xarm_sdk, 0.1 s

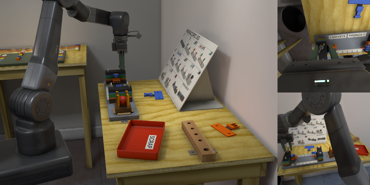R 529 284 931, 0 0 -100, -26 -97 0, 36. Base. Camera -15 -1214 1395, 36 86 -36, 92 -40 -2
arm.set_servo_cartesian([528.7, 283.9, 931.1, 179.8, 0.0, -14.9])
arm.set_gripper_position(281)
base.move(0.0, 0.0, 0.0)

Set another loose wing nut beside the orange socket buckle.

arm.set_servo_cartesian([528.4, 283.6, 931.4, 179.9, 0.0, -14.9])
base.move(0.1, 0.0, 0.0)
